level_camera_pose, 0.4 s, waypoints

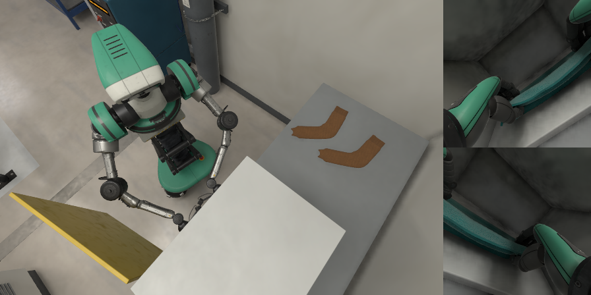R -110 1150 -36, 42 79 -43, 56 -61 -57, 13, tips 15 33 124, 20 61 125, 3 61 125, -13 60 122, -28 61 109. L 18 1151 109, 41 80 -45, -53 60 59, 11, tips 15 -34 124, 22 -61 125, 4 -61 125, -13 -59 121, -28 -61 109. Base. Camera 1993, -5 91 40, 100 5 0
R473787241542579457556439443013t500500500i500500500m500500500r500500500l500500500 L505788277541580455447560559011t500500500i500500500m500500500r500500500l500500500 B500500500

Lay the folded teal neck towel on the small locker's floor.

R471789242529591470564459435032t500489500i500511500m501511500r500513500l500513500 L503789279528591469439542567034t499512501i499490501m500484499r500488500l500487500
